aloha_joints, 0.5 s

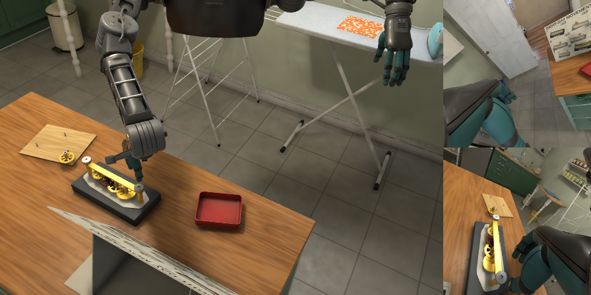R joints 89 5 -111 33 -73 114 -1, 602 -181 167, 0 0 -100, -89 -45 0, 36, tips 15 21 124, 24 73 125, 6 72 125, -10 41 65. L joints 55 121 -44 128 103 -55 17, 381 467 377, 0 0 -100, -100 0 0, 96, tips 15 12 123, 21 -106 124, 4 -106 125, -13 -107 122. Torso joints 496. Base. Camera 1291 45 906, -73 0 -68, -3 100 3
[0.966, 2.117, -0.768, 2.226, 1.798, -0.968, 0.289, 1.00, 0.015, 0.012, 0.123, 0.021, -0.106, 0.124, 0.004, -0.106, 0.125, -0.013, -0.107, 0.122, 1.547, 0.085, -1.939, 0.573, -1.275, 1.995, -0.013, 0.37, 0.015, 0.021, 0.124, 0.024, 0.073, 0.125, 0.006, 0.072, 0.125, -0.010, 0.041, 0.065, 0.496, 0.000, 0.000, 0.000]

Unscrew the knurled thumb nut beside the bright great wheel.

[0.967, 2.117, -0.768, 2.226, 1.798, -0.968, 0.288, 1.00, 0.015, 0.012, 0.123, 0.021, -0.106, 0.124, 0.004, -0.106, 0.125, -0.013, -0.107, 0.122, 1.535, 0.075, -1.942, 0.553, -1.281, 1.987, -0.022, 0.35, 0.015, 0.024, 0.124, 0.024, 0.072, 0.125, 0.006, 0.072, 0.125, -0.010, 0.041, 0.066, 0.496, 0.000, 0.000, 0.000]
